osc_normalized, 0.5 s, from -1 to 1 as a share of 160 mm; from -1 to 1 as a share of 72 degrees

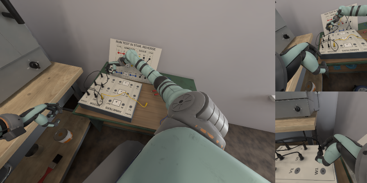R 593 -310 145, -16 72 -68, 98 19 -3, 1, tips 14 28 90, 15 47 92, 6 37 53. L 417 19 225, -25 -40 -88, -85 53 0, 11, tips 14 -22 90, 14 -57 92, 6 -36 62. Base. Head -46 46. Camera 130 -59 607, 36 -50 -79, -71 -69 12

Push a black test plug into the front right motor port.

[0.074, 0.010, -0.130, 0.019, -0.009, 0.012, 1.00, 0.000, 0.000, 0.000, 0.000, 0.000, 0.000, 0.000, 0.000, 0.000, -0.001, 0.002, 0.000, 0.000, 0.000, 0.000, 0.72, 0.000, 0.000, 0.000, 0.000, 0.000, 0.000, 0.000, 0.000, 0.000, 0.000, 0.000, 0.000, 0.000, 0.000]
